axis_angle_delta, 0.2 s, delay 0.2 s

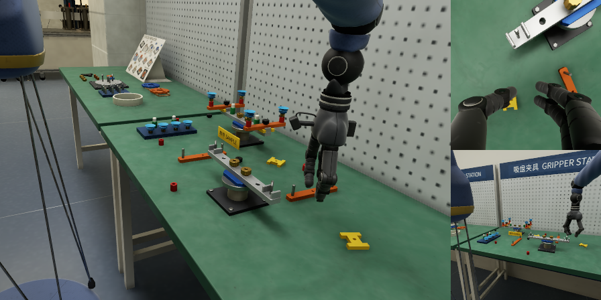R 666 -581 107, 0 0 -100, 55 84 0, 34, tips 0 -29 177, 15 28 178, -15 27 178. Base. Camera 152 -1046 446, 46 80 -38, 88 -48 6

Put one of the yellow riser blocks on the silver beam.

position: 4.0 -7.6 -2.7; rotation: -0.07 -0.05 1.00 8.5; gripper: 3.4; thumb: 0.0 0.0 0.0; index: 0.0 0.0 0.1; middle: 0.0 0.0 0.0
base: 0.0 0.0 0.0
